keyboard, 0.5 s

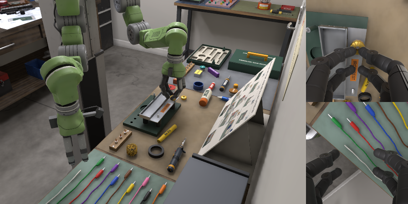R -221 558 572, 0 100 0, 33 0 -94, 56, tips 18 -36 147, 18 36 147, -18 36 147, -18 -36 146. L 83 596 944, -3 100 -8, 91 -1 -41, 3, tips 18 10 147, 18 -9 147, -18 -10 147, -18 10 147. Base. Camera 1551, 0 56 83, 100 -1 0

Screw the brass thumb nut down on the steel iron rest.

R> x1 L> d17 w3 q63
